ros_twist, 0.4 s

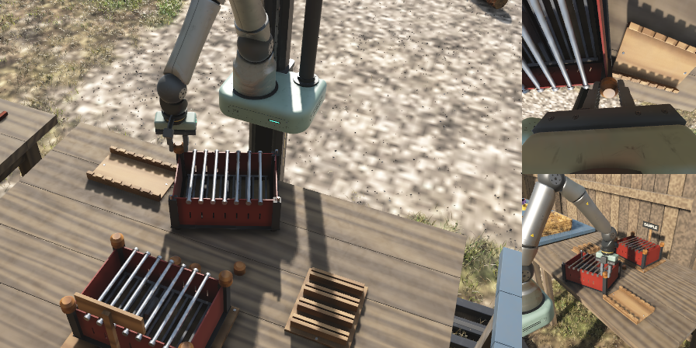R 445 -68 139, -11 -5 -99, 38 -92 0, 31. Base. Camera 1508 587 1189, -69 -26 -68, -38 93 3

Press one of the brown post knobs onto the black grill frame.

twist: {linear: {x: 0.000, y: 0.000, z: 0.016}, angular: {x: 0.00, y: 0.00, z: 0.00}}
gripper: {position: 0.044}
cmd_vel: {linear: {x: 0.000, y: 0.000}, angular: {z: 0.000}}
